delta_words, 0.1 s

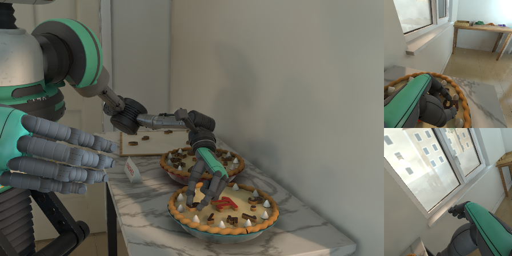R -134 146 446, 63 39 67, 75 -7 -66, 96, tips 15 -12 123, 21 106 124, 4 106 125, -13 107 122, -28 104 102. L 23 403 823, -40 79 -46, -76 0 65, 6, tips 16 -31 124, 16 -61 126, 7 -44 67, -10 -41 60, -21 -40 54. Base. Camera 473, 1 27 96, 100 -3 0

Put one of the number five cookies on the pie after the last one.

L right 1 down 5 away 1 tipaway 0 close 6t501495499i501505499m500500500r500500500l500500500 B500500500
